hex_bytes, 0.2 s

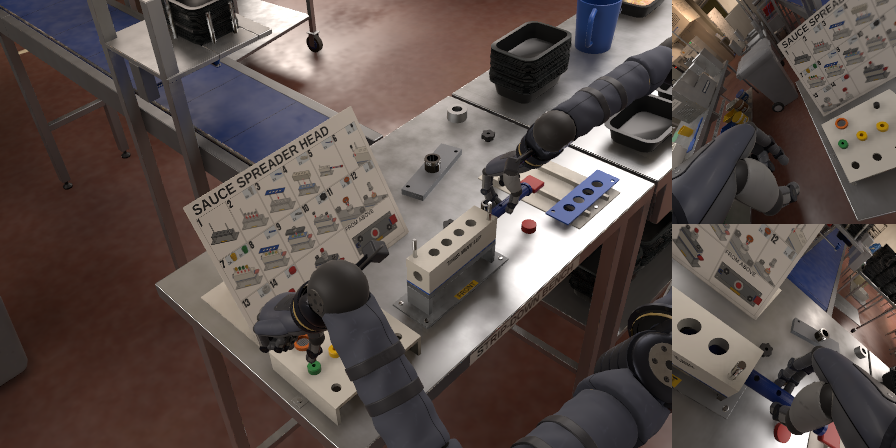R 250 970 1134, 6 99 -9, -69 11 71, 16, tips 15 31 124, 24 63 125, 6 63 125, -10 42 56, -22 42 51. L -127 822 675, 0 100 0, 79 0 -61, 14, tips 15 -26 124, 15 -67 125, 6 -43 75, -10 -40 66, -21 -39 60. Base. Camera 1070, -6 66 75, 100 9 0

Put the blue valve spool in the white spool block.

8F3804807800800800FBF800800800800800800800800800800800800800800800800800800800800800DB3800800800800800800800800800800800800800800800800800800
